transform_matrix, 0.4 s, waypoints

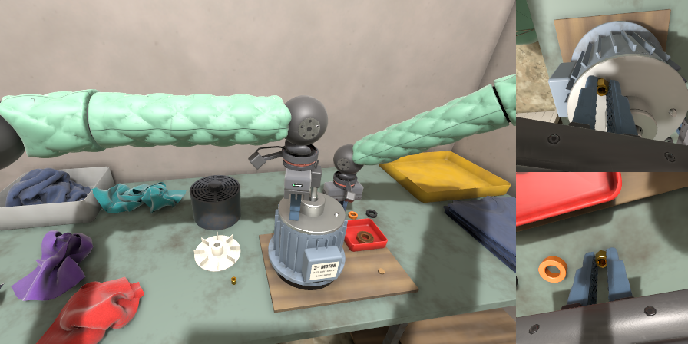R 668 -523 17, 0 0 -100, 24 97 0, 12. L 526 -270 211, 0 0 -100, 86 -51 0, 12. Camera 147 -39 567, 81 -31 -50, -36 -93 0
right matrix: -0.971 0.239 0.002 0.668 0.239 0.971 0.002 -0.523 -0.001 0.002 -1.000 0.017; gripper: 0.012
left matrix: 0.507 0.862 -0.001 0.526 0.862 -0.507 -0.003 -0.270 -0.003 0.000 -1.000 0.211; gripper: 0.012

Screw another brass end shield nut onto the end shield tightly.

right matrix: -0.971 0.239 0.002 0.668 0.239 0.971 0.001 -0.522 -0.002 0.001 -1.000 0.017; gripper: 0.000
left matrix: 0.990 0.143 -0.003 0.526 0.143 -0.990 -0.001 -0.270 -0.003 0.000 -1.000 0.211; gripper: 0.000
